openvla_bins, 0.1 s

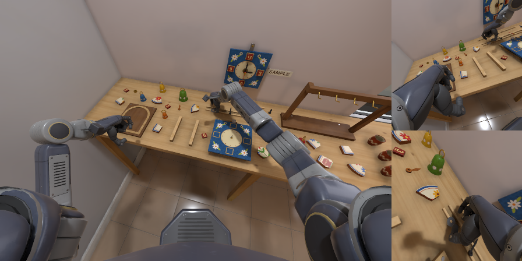R 104 -131 833, 0 57 82, -26 -79 55, 19, tips 17 24 106, 17 71 107, 6 43 75, -10 40 67, -22 39 60. L -271 18 589, 34 54 77, -16 84 -52, 28, tips 16 -17 106, 16 -76 107, 6 -43 74, -10 -40 66, -22 -40 59. Base. Head 0 55. Camera 1488, 0 -57 -82

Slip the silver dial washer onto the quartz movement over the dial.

128 132 132 128 128 128 50 128 128 128 128 128 128 128 128 128 128 128 128 128 128 128 128 128 128 128 128 128 74 128 128 128 128 128 128 128 128 128 128 128 128 128 128 128 128 128 128 128 128
